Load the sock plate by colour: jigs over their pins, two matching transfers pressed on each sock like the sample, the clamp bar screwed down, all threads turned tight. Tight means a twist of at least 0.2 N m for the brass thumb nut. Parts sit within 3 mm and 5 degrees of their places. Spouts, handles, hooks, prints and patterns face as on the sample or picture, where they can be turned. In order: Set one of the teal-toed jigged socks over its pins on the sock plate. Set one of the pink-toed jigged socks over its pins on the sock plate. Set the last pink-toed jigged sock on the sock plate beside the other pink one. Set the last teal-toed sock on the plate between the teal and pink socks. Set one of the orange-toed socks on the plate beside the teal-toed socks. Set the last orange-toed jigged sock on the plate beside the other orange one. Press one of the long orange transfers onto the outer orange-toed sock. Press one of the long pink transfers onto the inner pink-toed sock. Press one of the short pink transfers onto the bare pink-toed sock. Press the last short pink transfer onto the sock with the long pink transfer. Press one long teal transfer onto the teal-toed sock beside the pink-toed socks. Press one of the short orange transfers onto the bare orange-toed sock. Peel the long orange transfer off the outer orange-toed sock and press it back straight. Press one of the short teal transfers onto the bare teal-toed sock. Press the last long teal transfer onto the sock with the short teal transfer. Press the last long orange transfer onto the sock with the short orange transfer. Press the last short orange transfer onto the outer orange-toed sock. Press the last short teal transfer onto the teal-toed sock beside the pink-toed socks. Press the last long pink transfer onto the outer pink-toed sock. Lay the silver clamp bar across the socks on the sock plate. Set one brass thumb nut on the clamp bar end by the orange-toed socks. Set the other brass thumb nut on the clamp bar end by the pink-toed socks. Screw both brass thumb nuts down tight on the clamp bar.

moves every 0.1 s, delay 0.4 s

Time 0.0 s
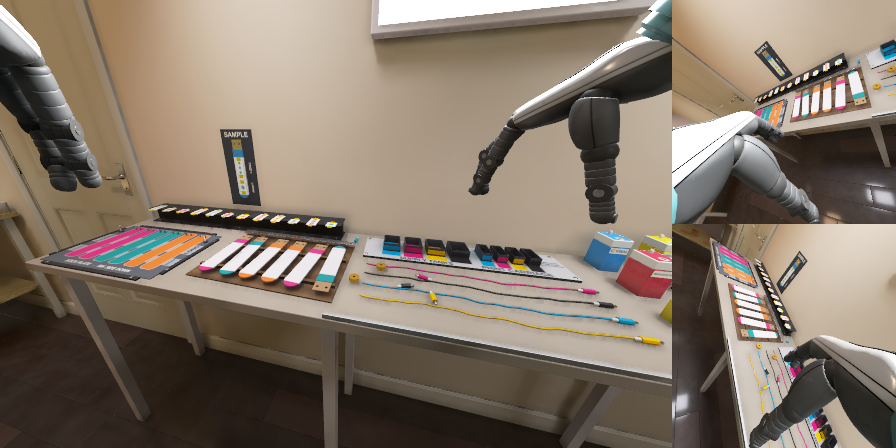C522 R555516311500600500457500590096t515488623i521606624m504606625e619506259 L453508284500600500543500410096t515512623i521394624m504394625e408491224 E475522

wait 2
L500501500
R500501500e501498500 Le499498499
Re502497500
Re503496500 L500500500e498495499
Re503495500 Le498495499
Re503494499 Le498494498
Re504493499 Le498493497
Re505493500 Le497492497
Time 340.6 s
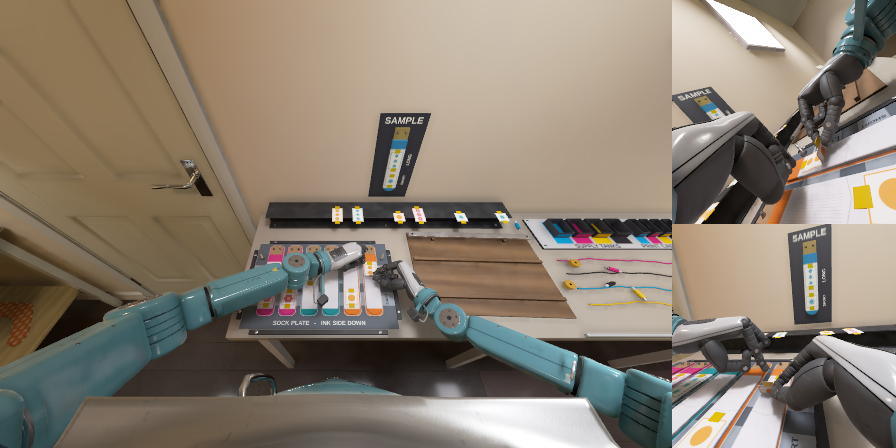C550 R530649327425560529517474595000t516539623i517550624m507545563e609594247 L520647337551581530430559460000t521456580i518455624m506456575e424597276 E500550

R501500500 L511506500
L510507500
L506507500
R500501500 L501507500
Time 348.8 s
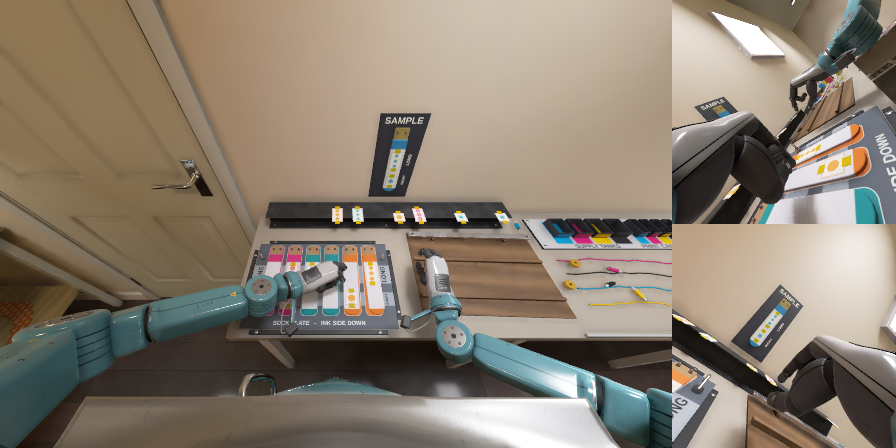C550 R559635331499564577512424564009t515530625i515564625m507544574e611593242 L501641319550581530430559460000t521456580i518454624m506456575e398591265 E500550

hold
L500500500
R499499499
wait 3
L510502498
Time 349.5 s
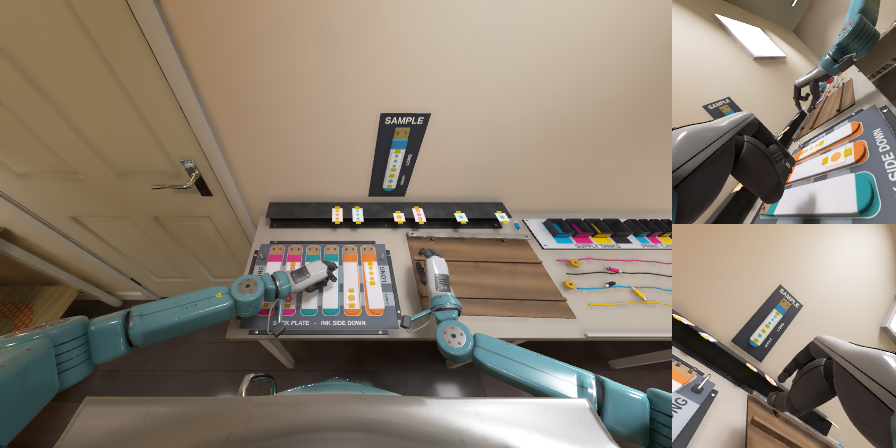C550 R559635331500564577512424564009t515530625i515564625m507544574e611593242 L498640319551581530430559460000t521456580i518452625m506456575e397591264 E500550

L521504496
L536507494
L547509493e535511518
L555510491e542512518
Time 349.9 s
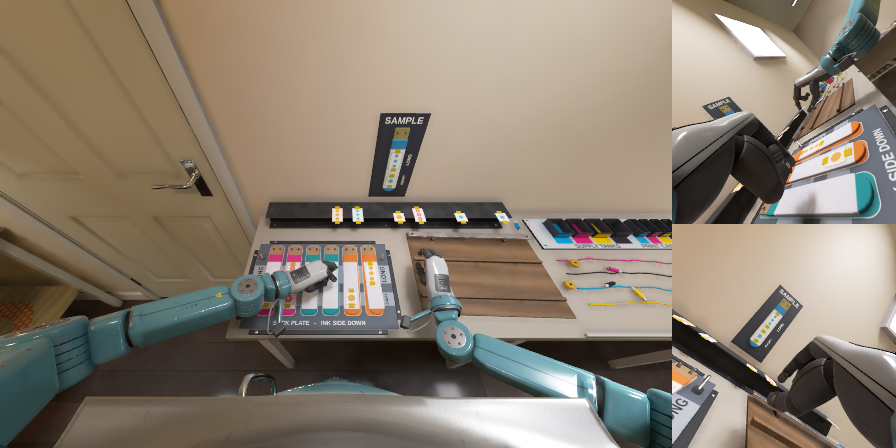C550 R558635331500564577512424564009t515530625i515564625m507544574e611593241 L498640319551581530430559460000t521456580i518452625m506456575e397591264 E500550

L555510491e545513513
L547511492e542513505
L536511493e535511499
R500500500 L521511496e523510494
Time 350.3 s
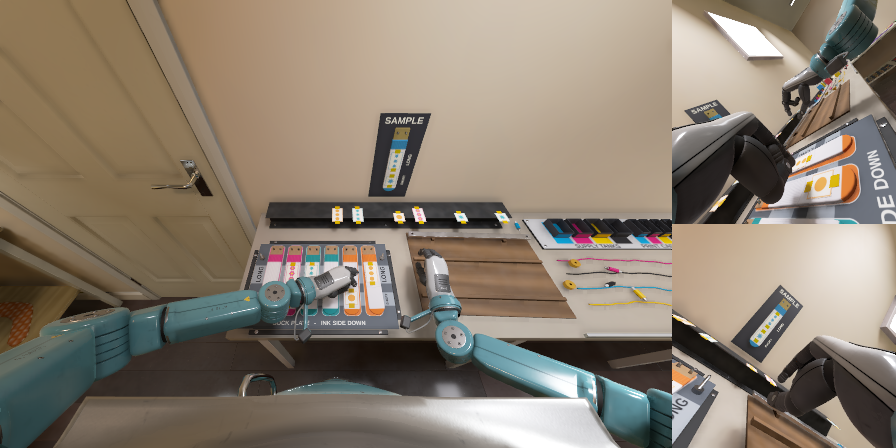C550 R559635331500564577512424564009t515530625i515564625m507544574e611593241 L514644316551581530430559460000t521456580i518452625m506456575e407594269 E500550

L509511499e513509491
L502511500e507508490
L500509500e504506491
L499506499e502504494
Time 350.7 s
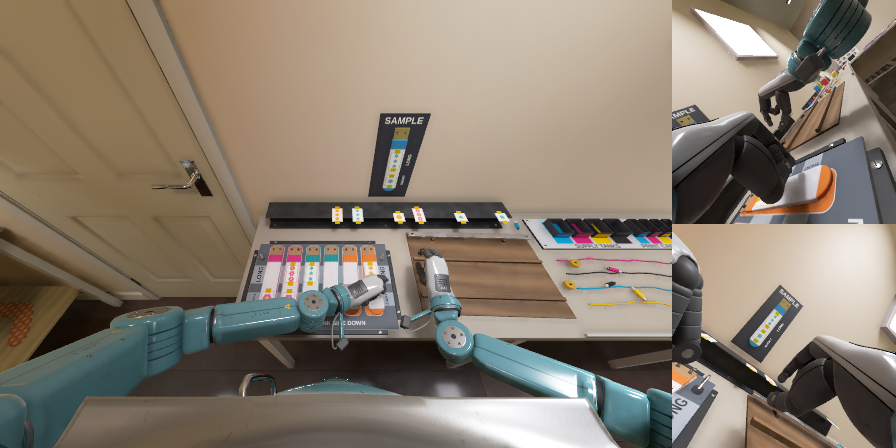C550 R558635331500564577512424564009t515530625i515564625m507544574e611593241 L533649313551581530430559460000t521456580i518452625m506456575e426601271 E500550

L498503500
L497501500
L496500500
hold
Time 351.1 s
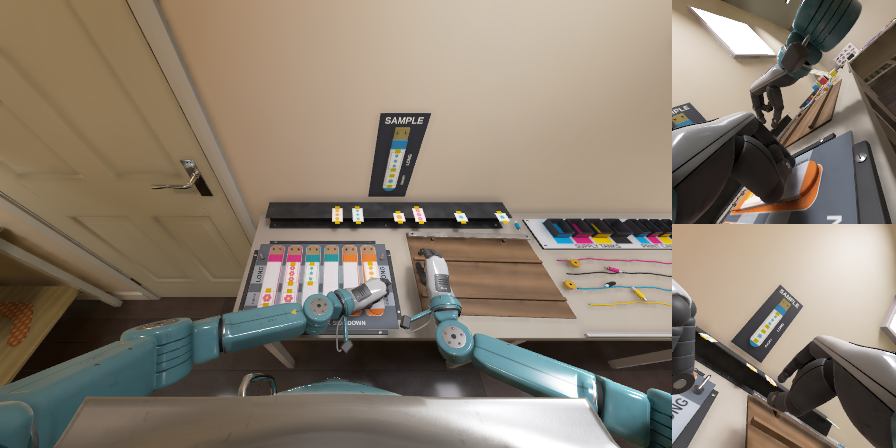C550 R559635331500564577512424564009t515530625i515564625m507544574e611593241 L534652313551581530430559460000t521456580i518452625m506456575e428603268 E500550

L498500500
hold
hold
hold
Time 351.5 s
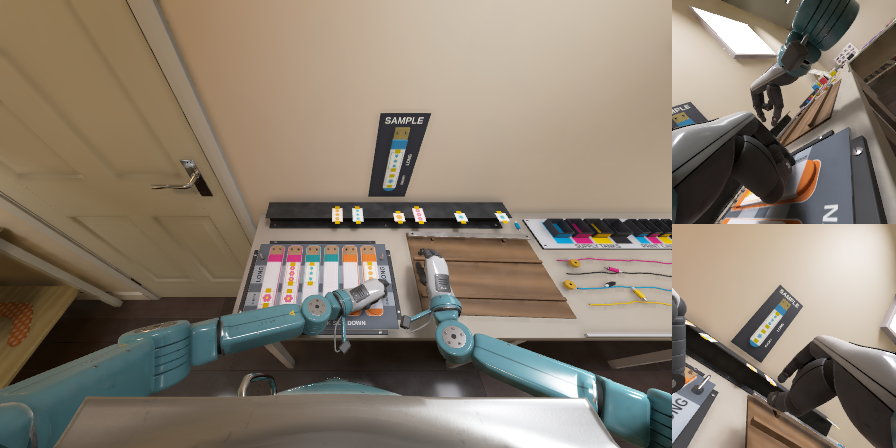C550 R559635331500564577512424564009t515530625i515564625m507544574e611593241 L533653313551581530430559460000t521456580i518452625m506456575e427603267 E500550

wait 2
L501499500
L501497500
L501493501
L499489501
L491487500
L479487500
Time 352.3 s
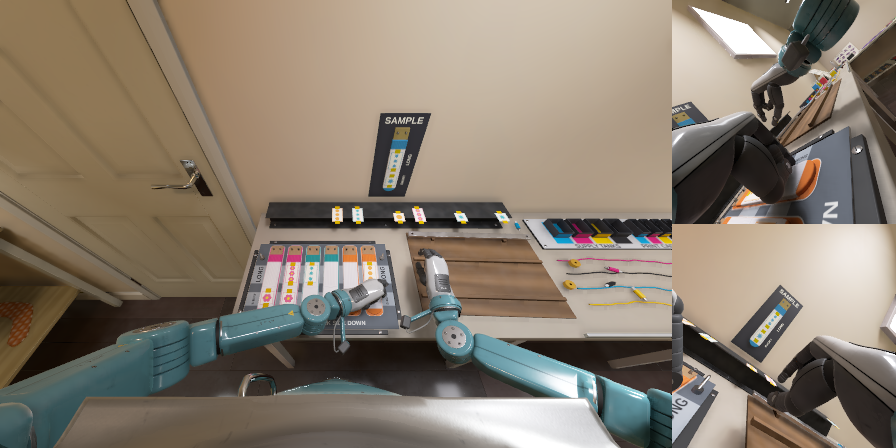C550 R559635331500564577512424564009t515530625i515564625m507544574e611593241 L532653313551581530430559460000t521456580i518452625m506456575e427603267 E500550

L463488501
L452490502
L445491502
L446491501
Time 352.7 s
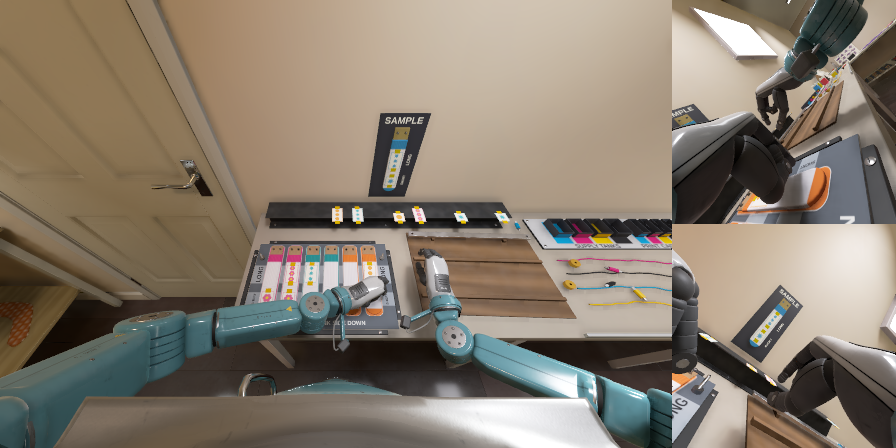C550 R558635331499564577512424564009t515530625i515564625m507544574e611593241 L530648313551581530430559460000t521456580i518452625m506456575e421599271 E500550

L455493501
L467495501
L482497501
hold
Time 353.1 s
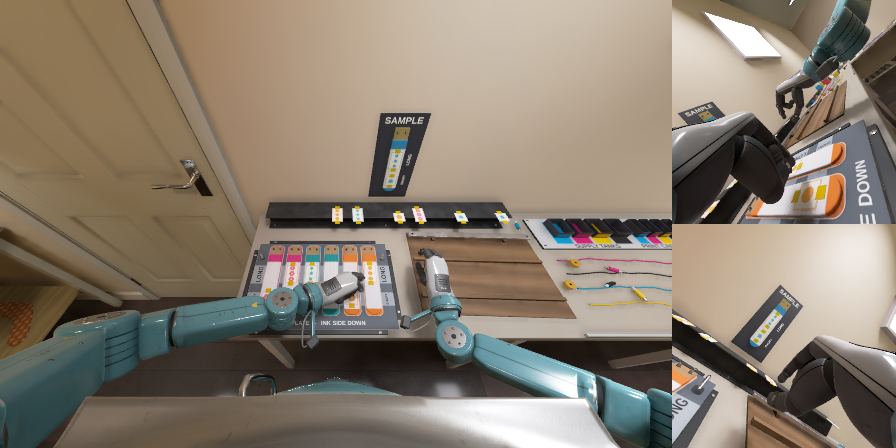C550 R559635331499564577512424564009t515530625i515564625m507544574e611593241 L510643314550581530430559460000t521456580i518452625m506456575e402594265 E500550

hold
L500501500
hold
hold
